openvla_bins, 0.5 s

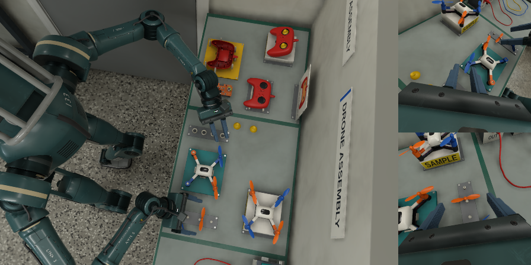R -14 289 1173, 68 35 64, -19 93 -31, 99. L 77 13 1205, 25 87 42, -94 32 -10, 26. Base. Camera 1253, -1 -31 -95

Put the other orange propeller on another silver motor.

145 135 139 128 128 128 230 128 128 128 128 128 128 61 128 128 128
